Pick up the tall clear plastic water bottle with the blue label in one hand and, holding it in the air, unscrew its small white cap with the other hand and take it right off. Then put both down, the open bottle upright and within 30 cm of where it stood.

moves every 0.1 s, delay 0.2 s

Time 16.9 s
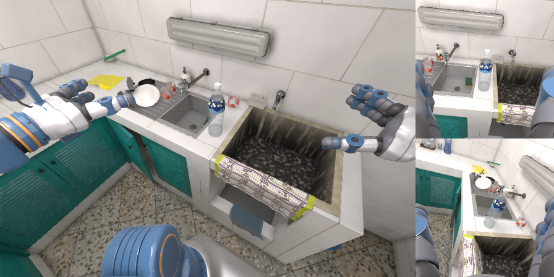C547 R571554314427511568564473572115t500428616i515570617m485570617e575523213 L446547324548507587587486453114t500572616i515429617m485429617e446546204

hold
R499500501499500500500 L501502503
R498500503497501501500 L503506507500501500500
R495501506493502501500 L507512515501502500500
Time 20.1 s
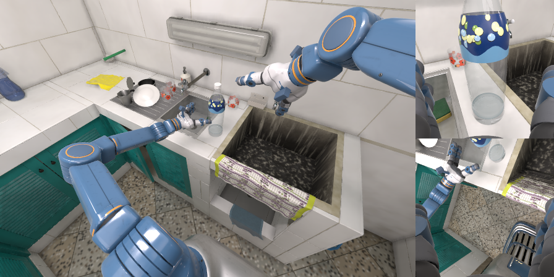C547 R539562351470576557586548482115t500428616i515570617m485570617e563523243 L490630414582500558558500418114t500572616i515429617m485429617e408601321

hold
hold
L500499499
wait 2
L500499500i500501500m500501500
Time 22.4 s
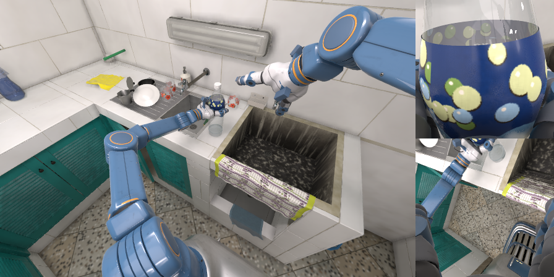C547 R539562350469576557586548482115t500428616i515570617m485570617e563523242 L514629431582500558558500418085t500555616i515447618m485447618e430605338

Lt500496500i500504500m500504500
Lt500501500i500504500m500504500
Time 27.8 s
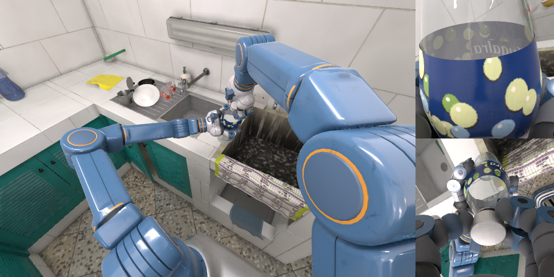C547 R525584368498591540542537417020t500479607i516518609m484526609e538535270 L527611379598497517517541410063t500543616i515458617m485458617e414591326

Rt500512491i498493495m502486492
R500498499t500513490i497492495m503485492
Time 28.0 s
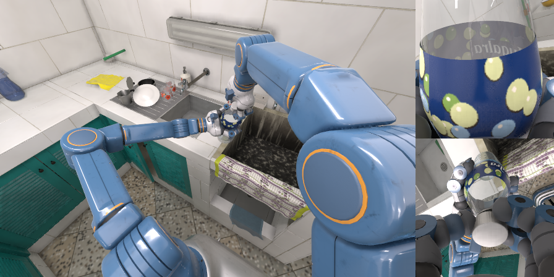C547 R525584368498592540543537417017t500481606i517516607m483526609e538535270 L527611379598497517517541410063t500543616i516458617m486458618e413591326

Rt500514489i497492494m503484491
R499498499t500514489i497491494m503483490
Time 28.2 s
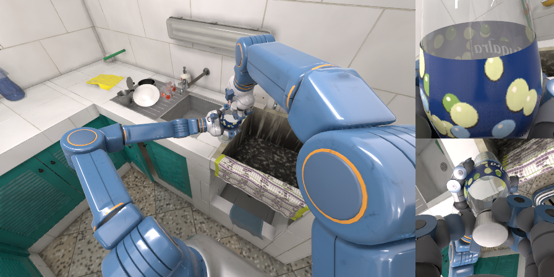C547 R525584368498592540543537417017t500481606i517515607m483526609e538535270 L527611379598497517517541410063t500543616i516458617m486458618e414591326

Rt500514489
Li499513497m499514497
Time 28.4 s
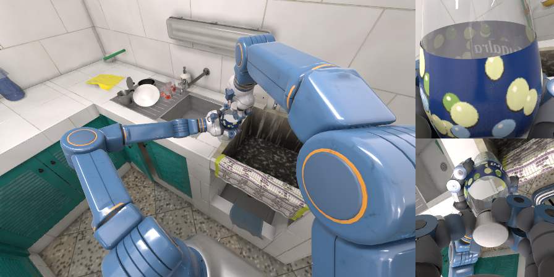C547 R525584368498592540543537417016t500482606i517515607m483526609e538535270 L527611379598497517517541410063t500543616i516458617m486458618e414591326

R500498499
R500498499500498499500
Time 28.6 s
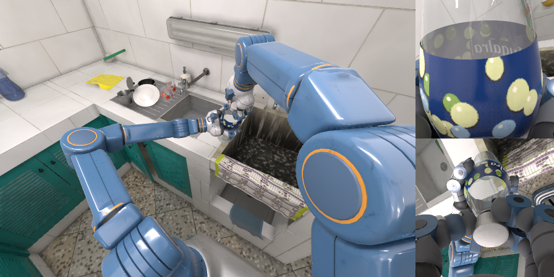C547 R525584368498592540543537417016t500482606i517514606m483526609e538535270 L527611379598497517517541410063t500543616i516458617m486458618e413591326

R500498499500495498500i496492495m504482489
R500498499500493497500
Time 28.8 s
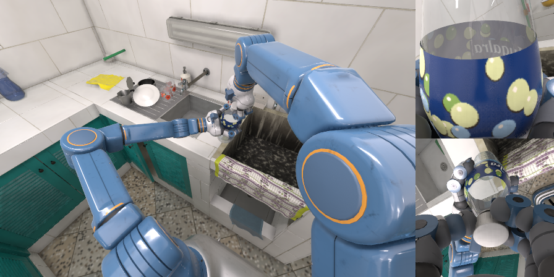C547 R525584368498592540543537417015t500482606i517514606m483526609e538535270 L527611379598497517517541410063t500543616i516458617m486458617e413591326

R500498499501492496500
R500498499501491496500
